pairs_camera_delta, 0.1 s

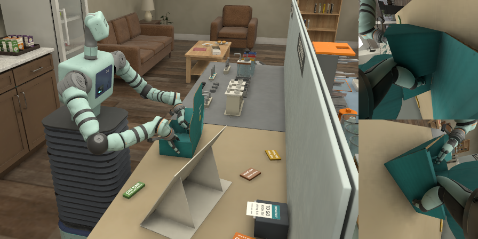R -2 158 1703, 40 90 20, 30 -33 90, 4, tips 10 33 102, 15 49 103, 4 50 103. L 60 55 1913, 70 71 13, 25 -40 88, 0, tips 13 -33 104, 18 -42 105, 4 -43 105. Base. Camera 878, -1 -91 -41

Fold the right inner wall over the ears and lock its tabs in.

R: position x=+1 y=+15 z=+5 rotation rx=-0.2 ry=-0.2 rz=+0.5 grip=-4 thumb thumb_x=+4 thumb_y=+11 thumb_z=-4 index index_x=+2 index_y=-7 index_z=-2 middle middle_x=+0 middle_y=-2 middle_z=+0 | L: position x=+1 y=+3 z=+2 rotation rx=+0.0 ry=+0.4 rz=-0.4 thumb thumb_x=+7 thumb_y=-30 thumb_z=-16 index index_x=-3 index_y=+26 index_z=-16 middle middle_x=+0 middle_y=+4 middle_z=-2 | base forward=+0 left=+0 turn_left=+0.0
